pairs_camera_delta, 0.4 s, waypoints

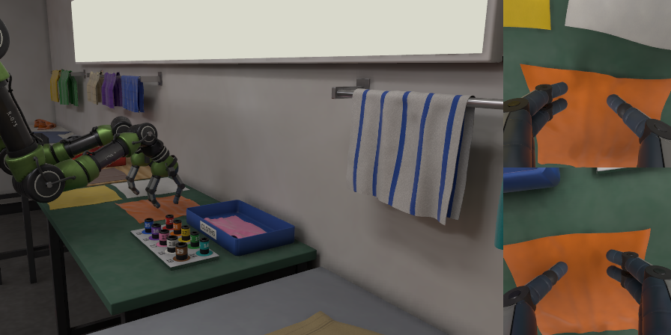R -281 110 1537, 0 98 21, -85 11 -51, 49, tips 0 -34 146, 12 33 147, -12 33 147. L -386 77 1692, 0 98 21, 83 -11 54, 50, tips 0 34 146, 12 -33 147, -12 -33 146. Base. Camera 487, 0 -98 -21

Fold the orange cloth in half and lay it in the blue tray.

R: position x=+14 y=+34 z=+11 rotation rx=-0.1 ry=+0.0 rz=+0.1 grip=+1 thumb thumb_x=+0 thumb_y=+0 thumb_z=+0 index index_x=+0 index_y=+0 index_z=+0 middle middle_x=+0 middle_y=+0 middle_z=+0 | L: position x=+14 y=+32 z=+10 grip=+1 thumb thumb_x=+0 thumb_y=+0 thumb_z=+0 index index_x=+0 index_y=+0 index_z=+0 middle middle_x=+0 middle_y=-1 middle_z=+0 | base forward=+0 left=+0 turn_left=+0.0
